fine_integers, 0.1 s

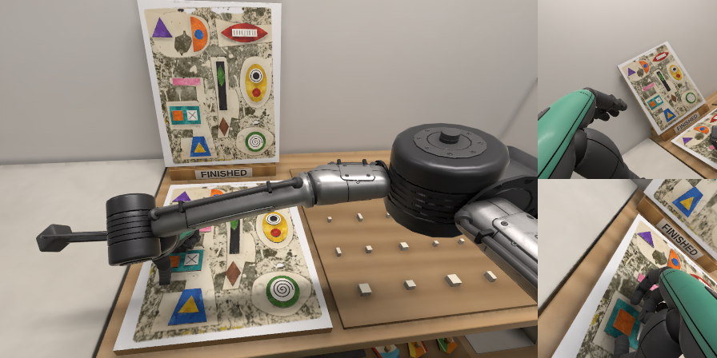R 480 109 23, 0 0 -100, 100 -4 0, 26, tips 16 19 107, 16 75 108, 6 44 74, -9 40 66, -21 39 59. L 355 363 303, 49 -45 -75, -72 26 -64, 96, tips 15 12 123, 21 -106 124, 4 -106 125, -13 -107 122, -28 -104 102. Base. Head -9 26. Camera 165 -14 424, 80 -14 -58, -15 -99 3
47979,10850,2268,-22637,-21720,-17,2592,1643,1865,10657,1642,7527,10756,595,4386,7395,-945,4013,6582,-2103,3887,5904,35535,36254,30340,-14844,23395,-10202,9600,1510,1200,12309,2106,-10567,12423,401,-10622,12529,-1251,-10690,12154,-2811,-10440,10220,0,0,0,-1557,4538

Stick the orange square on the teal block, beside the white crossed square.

47965,10666,4833,-22642,-21717,-20,2586,1640,1875,10656,1688,7488,10749,573,4389,7419,-947,4016,6600,-2064,3895,5915,35530,36247,30343,-14844,23395,-10201,9600,1510,1199,12309,2106,-10566,12423,401,-10621,12530,-1251,-10689,12154,-2811,-10439,10220,3,5,1,-1555,4541
